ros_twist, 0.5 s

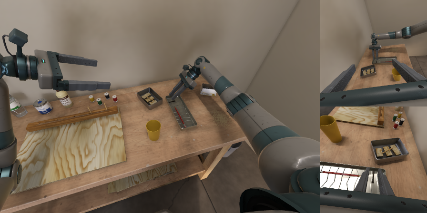R 742 -291 64, 2 63 -78, 100 -3 0, 28. L 600 60 381, 31 -84 -44, -95 -27 -14, 128. Camera 134 -24 648, 67 -20 -72, -29 -96 0

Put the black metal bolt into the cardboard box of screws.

right_twist: {linear: {x: 0.008, y: 0.000, z: -0.064}, angular: {x: 0.00, y: 0.00, z: 0.02}}
right_gripper: {position: 0.028}
left_twist: {linear: {x: 0.000, y: 0.000, z: 0.000}, angular: {x: 0.00, y: 0.00, z: 0.00}}
left_gripper: {position: 0.128}
